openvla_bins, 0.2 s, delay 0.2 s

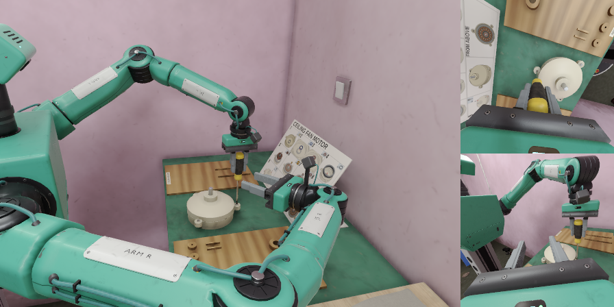R 59 73 791, -80 -23 56, 60 -32 73, 50. L 28 50 1021, -3 91 41, -94 11 -32, 29. Base. Camera 651, 2 -91 -41

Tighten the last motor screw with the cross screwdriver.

128 128 128 128 128 128 117 128 128 128 128 128 128 44 128 128 128
